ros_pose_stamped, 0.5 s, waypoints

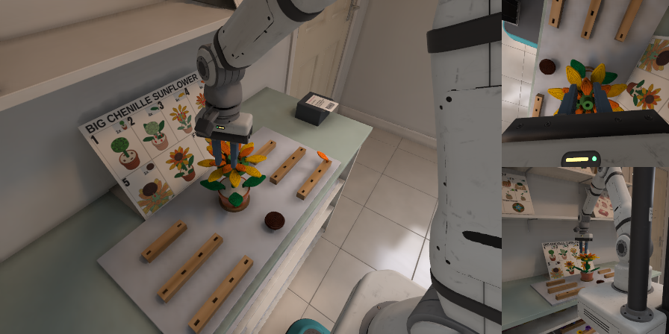R 533 -85 223, -3 5 -100, 90 44 -1, 26. Base. Camera 218 222 644, 43 -55 -71, -78 -63 2
pose: {position: {x: 0.5325, y: -0.0849, z: 0.2230}, orientation: {x: -0.530, y: -0.847, z: -0.013, w: 0.029}}
gripper: {position: 0.0264}
base: {forward: 0.0000, left: 0.0000, turn_left: 0.000}

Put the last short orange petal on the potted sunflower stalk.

pose: {position: {x: 0.5098, y: -0.1735, z: 0.2263}, orientation: {x: -0.660, y: -0.751, z: -0.015, w: 0.024}}
